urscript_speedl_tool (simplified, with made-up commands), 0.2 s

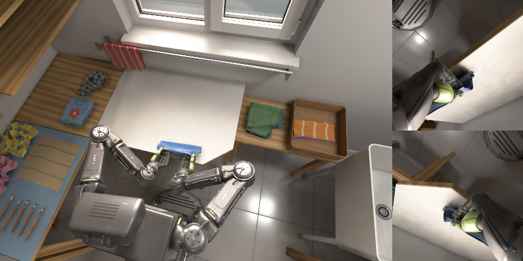R -84 1020 280, 25 14 96, -4 99 -14, 0, tips 14 40 126, 22 52 126, 4 51 126, -12 47 122, -28 49 109. L -263 1017 320, 25 16 95, 4 -99 16, 0, tips 12 -39 125, 19 -51 126, 3 -52 127, -13 -47 122, -28 -49 110. Base. Camera 1887, -6 92 39, 100 7 0

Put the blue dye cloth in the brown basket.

right: speedl(in_tool([-0.001, -0.003, 0.000, -0.02, -0.01, 0.00]), a=5)
right: rq_move(255)
right: set_thumb([0.000, 0.000, 0.000])
right: set_index([0.000, 0.000, 0.000])
right: set_middle([0.000, 0.000, 0.000])
right: set_ring([0.000, 0.000, 0.000])
right: set_little([0.000, 0.000, 0.000])
left: speedl(in_tool([0.000, 0.000, 0.000, 0.00, 0.00, 0.00]), a=5)
left: rq_move(255)
left: set_thumb([0.000, 0.000, 0.000])
left: set_index([0.000, 0.000, 0.000])
left: set_middle([0.000, 0.000, 0.000])
left: set_ring([0.000, 0.000, 0.000])
left: set_little([0.000, 0.000, 0.000])
set_base([0.000, 0.000, 0.00])
